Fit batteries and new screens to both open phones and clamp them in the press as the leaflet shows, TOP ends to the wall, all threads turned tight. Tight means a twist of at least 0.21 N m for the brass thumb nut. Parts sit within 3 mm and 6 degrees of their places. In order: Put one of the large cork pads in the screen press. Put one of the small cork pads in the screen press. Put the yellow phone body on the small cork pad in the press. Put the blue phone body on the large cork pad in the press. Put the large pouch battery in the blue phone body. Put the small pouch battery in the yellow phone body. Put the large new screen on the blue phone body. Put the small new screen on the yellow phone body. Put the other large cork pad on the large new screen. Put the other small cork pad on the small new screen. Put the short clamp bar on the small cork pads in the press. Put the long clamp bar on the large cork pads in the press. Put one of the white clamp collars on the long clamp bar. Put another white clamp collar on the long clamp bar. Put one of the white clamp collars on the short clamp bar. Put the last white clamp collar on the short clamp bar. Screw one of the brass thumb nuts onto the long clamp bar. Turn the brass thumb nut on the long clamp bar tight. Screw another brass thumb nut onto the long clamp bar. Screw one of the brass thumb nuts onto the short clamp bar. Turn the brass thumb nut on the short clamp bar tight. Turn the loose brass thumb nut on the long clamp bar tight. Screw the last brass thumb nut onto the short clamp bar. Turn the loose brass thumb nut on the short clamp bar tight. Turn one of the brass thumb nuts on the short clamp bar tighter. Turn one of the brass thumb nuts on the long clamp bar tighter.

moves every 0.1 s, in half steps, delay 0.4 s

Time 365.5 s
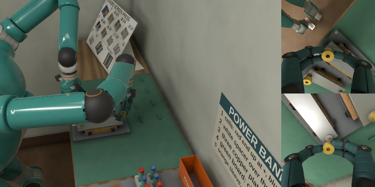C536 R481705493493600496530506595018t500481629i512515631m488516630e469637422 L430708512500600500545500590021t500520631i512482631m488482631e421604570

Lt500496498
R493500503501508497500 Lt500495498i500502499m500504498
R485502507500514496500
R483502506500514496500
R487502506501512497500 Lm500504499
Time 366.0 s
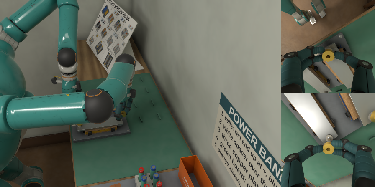C536 R480705493493600496530506595018t500481629i512515631m488516630e469637422 L430708512500600500535500594020t500520630i512484630m488483631e421603570

R493504503
R498506501
R500508500
R500510500
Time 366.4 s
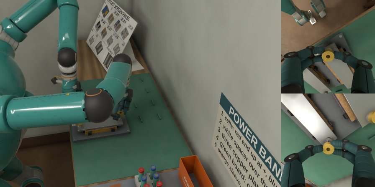C536 R478705494496600497539504592018t500481629i512515631m488516630e469637422 L430708512500600500535500594019t500520629i512484630m488483631e421603570

R500510500
R499508498
hold
R500502500 L500500500
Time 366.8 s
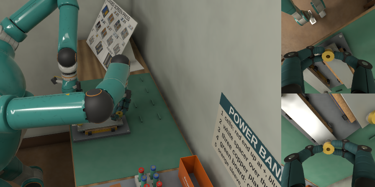C536 R477707495496600498541504591018t500481629i512515631m488516630e469638422 L430708512500600500535500594019t500520630i512484630m488484631e421603570

hold
Rt500504499m500495498
R500502500499502498500 L500500500500508500500
R502502499502504495500 L500500500500550500500e503508505
R502502499506514493500 L500500500498594501500
R502502499502554495500 L500500500498614501500e505518515
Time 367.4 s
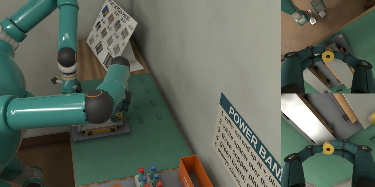C536 R477708494496600498541504591018t500481629i512515630m488516630e469638422 L430708512500600500535500594019t500520630i512484630m488484631e421603570

R504502498499596498500 L500500500499618498500
R502502499500614500500 L500500500499618498500i500503499m500505497
R502502499500618500500e497488499 L500500500500618500500t500495498e505520511
R502502499500618500500 L500500500500618500500i500503499
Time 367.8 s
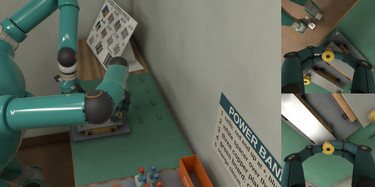C536 R477708495499600500550500587018t500481629i512515630m488516630e469638421 L430708512500600500574501567019t500520630i512484630m488484631e421606573

R502502499500618500500 L500500500499618498500e502514510
R502502499500618500500 L500500500499618498500
R501502497500618500500e498490501 L498500501500618500500
R501502497500618500500 L499500498500618500500
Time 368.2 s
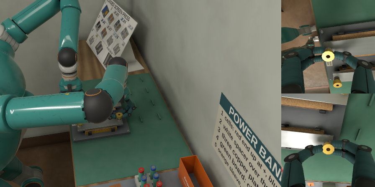C536 R477708495500600499598500520018t500481629i512515630m488516630e468635421 L430708512500600500599500483018t500520630i512485630m488484630e423611575

R499502498500618500500e496486502 L500500500498618501500e502512508
R499502498500616500500 L498500501498618501500
R500502500500618500500 L498500501499618498500
R500502500501618502500e497486503 L500500500499618498500e503512505
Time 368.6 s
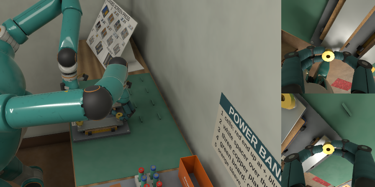C536 R478708495500600500577500436018t500481629i512515630m488516630e468634422 L430708512500600500548500412018t500520630i512485630m488484630e424615577

R500502500501618502500 L500500500500618500500
R498502501500616500500 L498500501500616500500e502510508
R498502501498616501500 L500500500498618501500
R498502501501616502500 L500500500498618501500e501508506
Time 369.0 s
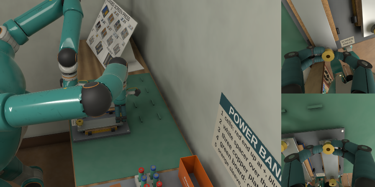C536 R478708494500600500497500400018t500481629i512515630m488516630e467630422 L430708512500600500461500408018t500520630i512485630m488484630e424617579

R499502503501616502500 L500500500497618499500
R499502503500616500500e494482511 L500500500499618498500
R499502503498618501500 L500500500499618498500e502510504
R499500503501618502500 L500500500500618500500
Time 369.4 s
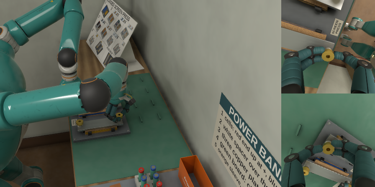C536 R478708494500600500421500439018t500481629i512515630m488516630e467628423 L430708512499600500404500473018t500520630i512485630m488484630e425620580

R499502503501616502500 L500500500500612500500t500496499m500504499e502506504
R499502503501616502500 L500500500498588501500t500499500i500501500m500501500
R500502504500612500500i500498500m500497499 L500500500500554500500t500501500i500499500m500499500
R500502504500586500500t500501500i500499500m500499500 L500500500500508500500t500502500i500498500m500498500
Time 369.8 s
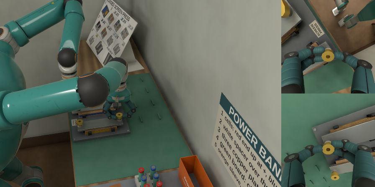C536 R478708494500600500403500524018t500481629i512515630m488516630e466624424 L430708512500600500418500558018t500520630i512485630m488484630e425623581

R501502502501552502500t500499500i500501500m500501500 L500500500500468500500t500503499i500496499m500497499
R501502502501510502500t500498500i500502500m500502500 L500500500500426500500t500503500i500496500m500497500e498490496
R501502502500468500500t500497500i500504500m500504500 L500500500502396499500t500502500m500498500
R501500502499426498500t500497500 L500500500500386500500t500501500i500498500m500498500e497486497
